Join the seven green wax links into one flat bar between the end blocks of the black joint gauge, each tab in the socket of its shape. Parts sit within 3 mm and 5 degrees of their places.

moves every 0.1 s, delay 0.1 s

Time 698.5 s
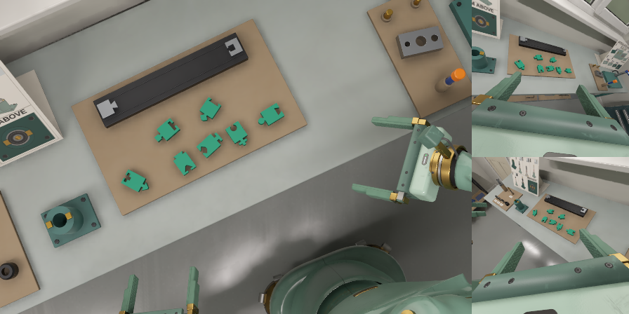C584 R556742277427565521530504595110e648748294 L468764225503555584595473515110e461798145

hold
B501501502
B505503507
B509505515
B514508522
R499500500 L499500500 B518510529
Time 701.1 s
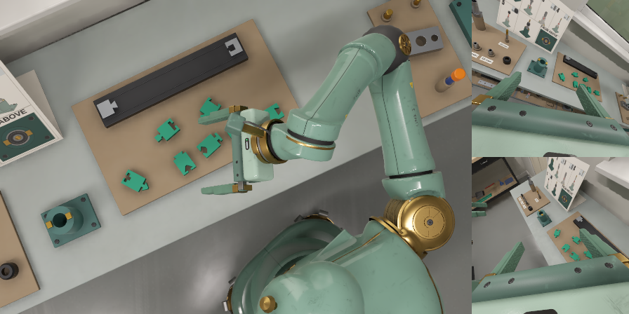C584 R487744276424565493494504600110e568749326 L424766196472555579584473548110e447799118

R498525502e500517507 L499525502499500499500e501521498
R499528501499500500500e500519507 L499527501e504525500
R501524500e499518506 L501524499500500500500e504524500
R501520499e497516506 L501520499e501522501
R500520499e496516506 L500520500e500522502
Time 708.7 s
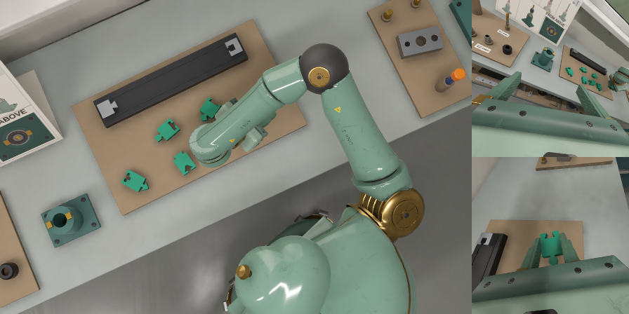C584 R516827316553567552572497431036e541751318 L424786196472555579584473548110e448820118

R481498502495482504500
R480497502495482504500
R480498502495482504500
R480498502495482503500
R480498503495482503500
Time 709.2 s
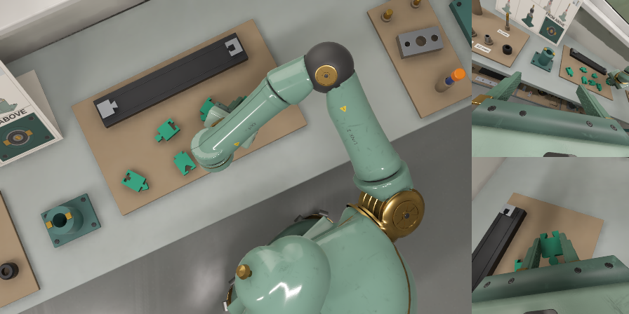C584 R506827317530575559591497458036e544750318 L424786196472555579584473548110e448820118

R480498502495482503500
R481498502496481502500
R481498502496481501500
R480497502496482501500
R480498502497482502500
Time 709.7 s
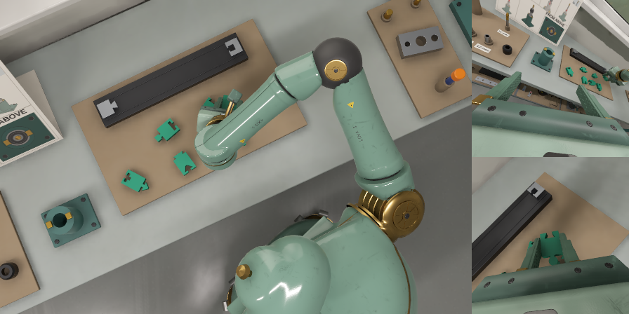C584 R495826318507581558600497491036e547750320 L424786196472555579584473548110e448820118

R480498502497481501500
R481498501497481501500
R480498501498481500500
R481499502498481500500
R481499502498481500500
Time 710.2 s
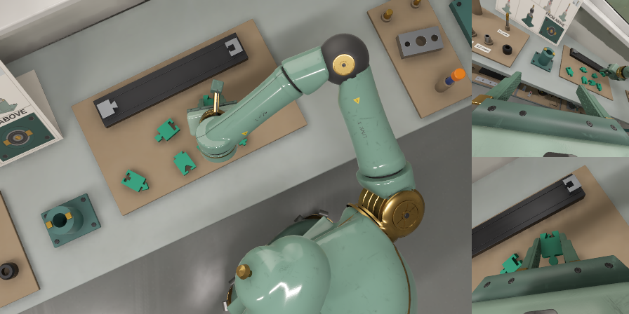C584 R484825319488584553597498526036e550752323 L424786196472555579584473548110e448820118

R480498502499481501500
R480498502500481501500
R481498501500482501500
R481498501500482502500
R481499501500481502500
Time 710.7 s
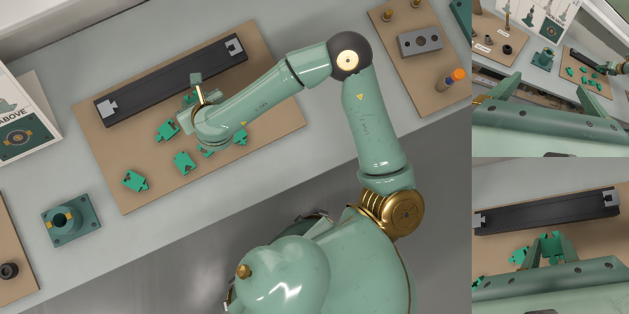C584 R473825320470585544582499557036e553755325 L424786196472555579584473548110e448820118

R481499502500481502500
R481499501501481503500e505506504
R481498501501481503500
R482499501501482503500
R481499501502482504500
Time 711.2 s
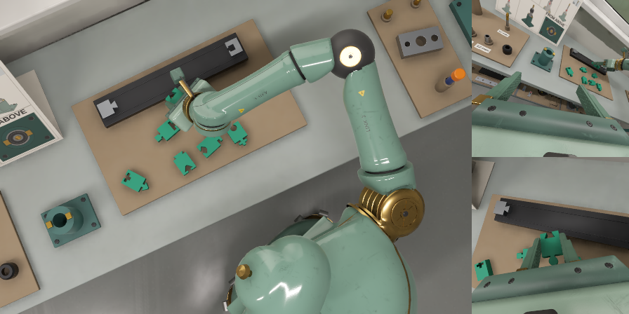C584 R463824321453583531557502582036e555760327 L424786196472555579584473548110e448820118

R482499501502481504500
R482498501502481504500
R482499500501482505500
R482499500501482505500
R482499500501482505500
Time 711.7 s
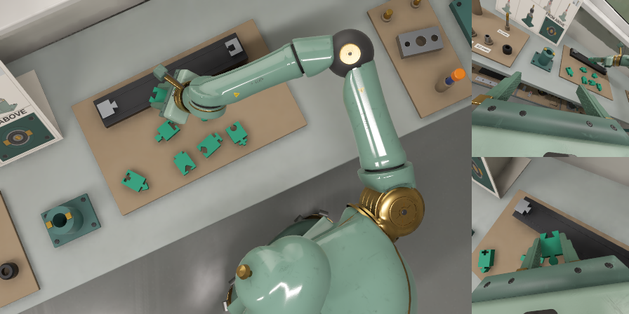C584 R453824321439578515526502596036e555766329 L424786196472555579584473548110e448820118

R482499500501482505500
R483499500501482505500
R483500500501482506500
R483500500501482506500
R483500499500481506500
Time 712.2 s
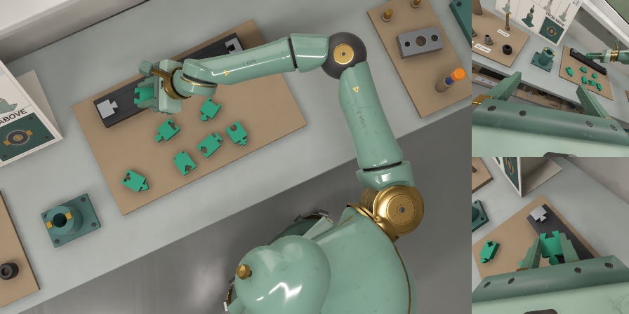C584 R443824321431572494493501600036e552775330 L424786196472555579584473548110e448820118

R484500499499482506500
R484500499499482507500
R485501499499483507500
R488504499499486506500
R492506499500489504500
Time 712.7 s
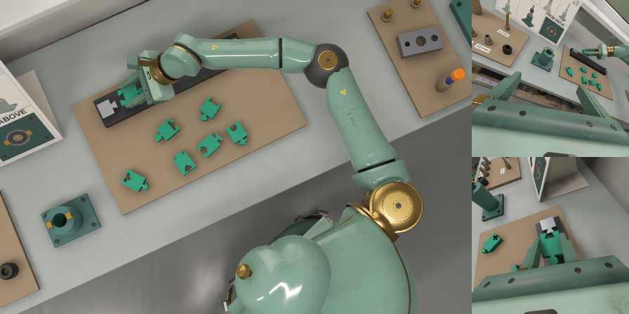C584 R435824321429564472464501593036e546785328 L424786196472555579584473548110e448820118

R496506499501493502500
R499504500
hold
hold
hold
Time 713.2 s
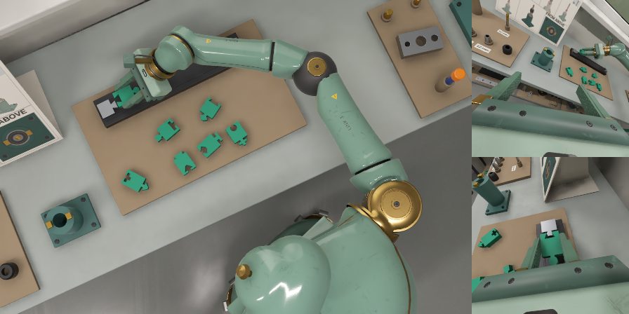C584 R432827321430562464454500589036e542789326 L424786196472555579584473548110e448820118

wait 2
R497499497499500501500
R493500494
R492502494
R494502496
R497503498
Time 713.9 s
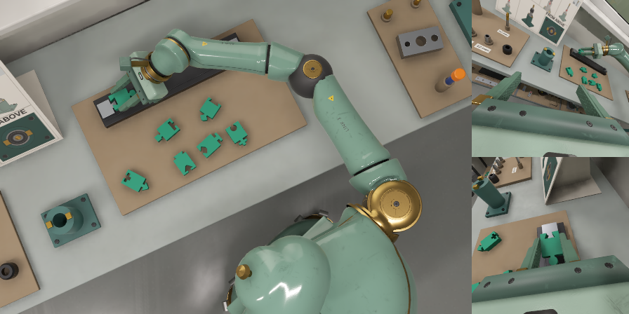C584 R429828319430561463454500589036e539790324 L424786196472555579584473548110e448820118

R500503499
R500503499
R500503499
R501504499
R501503500
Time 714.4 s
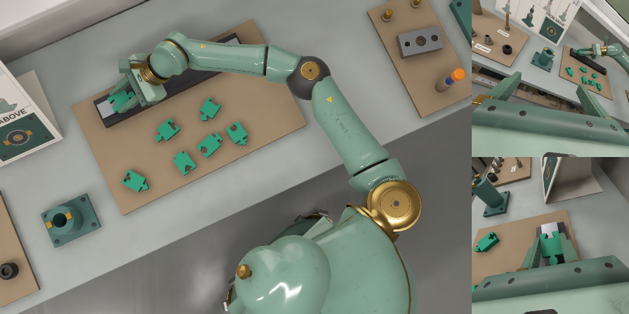C584 R429830318429561464454500589036e539792324 L424786196472555579584473548110e448820118

R501502500
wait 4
R501499499
hold
hold
R501502499
R501505499
R501506499
